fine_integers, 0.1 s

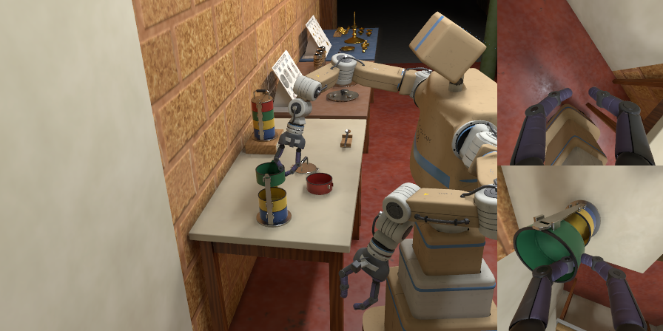R 536 -147 930, 28 19 -94, -96 7 -27, 0, tips 0 -6 145, 0 7 145. L 385 437 860, 43 4 -90, 64 -71 28, 25, tips 0 21 145, 0 -20 146. Base. Camera 527 1396 1722, 8 -89 -44, -100 -4 -9
53584,-14742,92964,-19331,20275,-800,0,0,-625,14509,0,659,14493,38512,43677,86040,27181,11247,6289,2501,0,2148,14544,0,-2013,14634,0,0,0

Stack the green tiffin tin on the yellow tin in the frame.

53630,-14777,90325,-19257,20388,-779,0,0,1555,13215,0,-2232,12706,38542,43673,86024,27184,11246,6284,2536,0,2215,14513,0,-2041,14643,0,2,0
